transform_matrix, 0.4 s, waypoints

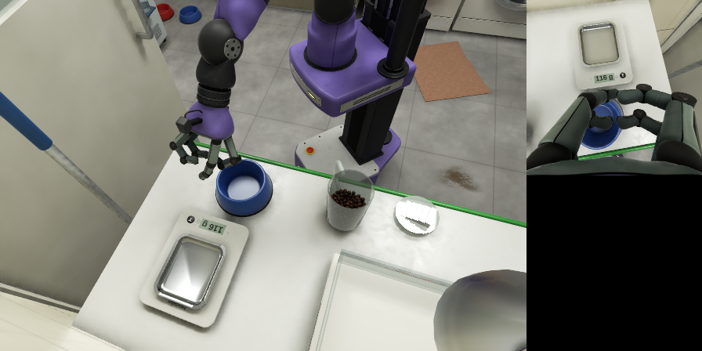R 566 328 1042, 47 33 -82, 60 -80 2, 0, tips 0 0 147, 18 11 109, -18 11 108, -18 -11 108. Camera 557 721 1602, -15 -50 -85, -90 42 -9
matrix: 0.643 0.605 0.469 0.566 0.506 -0.796 0.332 0.328 0.575 0.024 -0.818 1.042; gripper: 0.000; thumb: 0.000 0.000 0.147; index: 0.018 0.011 0.109; middle: -0.018 0.011 0.108; ring: -0.018 -0.011 0.108

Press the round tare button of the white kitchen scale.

matrix: 0.804 0.512 0.302 0.602 0.480 -0.859 0.180 0.322 0.352 0.001 -0.936 1.015; thumb: 0.000 -0.001 0.147; index: 0.018 0.011 0.108; middle: -0.018 0.011 0.109; ring: -0.018 -0.011 0.109
